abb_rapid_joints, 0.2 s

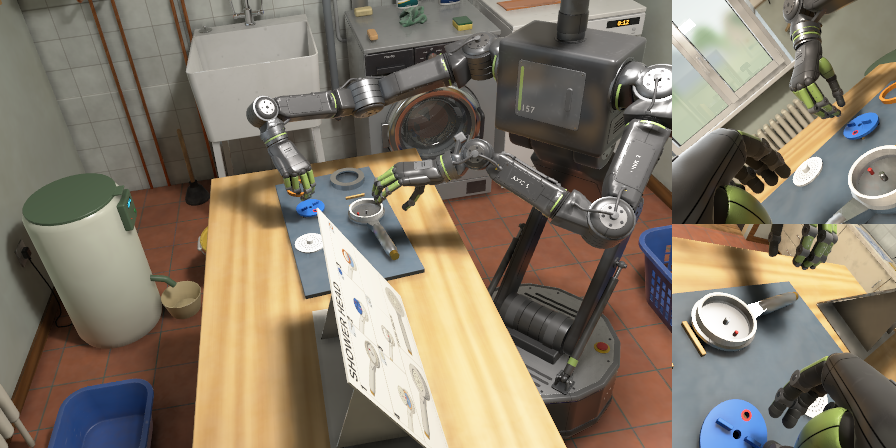R joints 66 44 -32 43 86 -104 -88, 542 -415 942, 1 1 -100, 14 99 1, 18, tips 15 30 124, 24 63 125, 6 63 125, -10 40 66, -21 39 60. L joints 56 10 -66 104 25 -54 35, 473 -172 976, 31 -38 -87, -55 68 -49, 56, tips 15 -13 125, 21 -83 125, 4 -84 125, -12 -83 122, -28 -85 110. Torso joints 408. Base. Camera 1352 601 1766, -54 -60 -58, -69 72 -10
T_ROB_R: MoveAbsJ [66.2,44.1,-31.9,43.1,86.3,-103.6,-87.7], vmax, fine, tool0;
T_ROB_R: g_MoveTo 17.9;
T_ROB_R: Set_thumb [14.9,30.2,124.5];
T_ROB_R: Set_index [23.8,63.5,125.2];
T_ROB_R: Set_middle [5.9,62.7,125.3];
T_ROB_R: Set_ring [-9.9,40.2,66.0];
T_ROB_R: Set_little [-21.4,39.1,59.7];
T_ROB_L: MoveAbsJ [56.0,9.6,-66.4,104.2,24.5,-54.4,35.3], vmax, fine, tool0;
T_ROB_L: g_MoveTo 55.5;
T_ROB_L: Set_thumb [15.1,-13.1,124.6];
T_ROB_L: Set_index [20.9,-83.0,125.5];
T_ROB_L: Set_middle [4.2,-84.2,125.3];
T_ROB_L: Set_ring [-12.2,-83.5,121.5];
T_ROB_L: Set_little [-27.7,-84.8,109.6];
Set_torso [408.2];
Set_base [0.0,0.0,0.0];

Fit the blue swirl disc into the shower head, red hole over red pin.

T_ROB_R: MoveAbsJ [63.8,43.8,-31.5,42.5,86.1,-101.5,-89.4], vmax, fine, tool0;
T_ROB_R: g_MoveTo 18.2;
T_ROB_R: Set_thumb [14.7,29.8,124.3];
T_ROB_R: Set_index [23.2,64.0,125.3];
T_ROB_R: Set_middle [5.9,62.9,125.4];
T_ROB_R: Set_ring [-9.9,40.1,66.0];
T_ROB_R: Set_little [-21.1,39.1,59.8];
T_ROB_L: MoveAbsJ [51.7,6.2,-66.0,102.4,12.5,-59.5,41.8], vmax, fine, tool0;
T_ROB_L: g_MoveTo 53.6;
T_ROB_L: Set_thumb [15.1,-12.1,124.6];
T_ROB_L: Set_index [20.9,-82.0,125.5];
T_ROB_L: Set_middle [4.2,-83.2,125.3];
T_ROB_L: Set_ring [-12.2,-80.3,121.5];
T_ROB_L: Set_little [-27.7,-81.8,109.6];
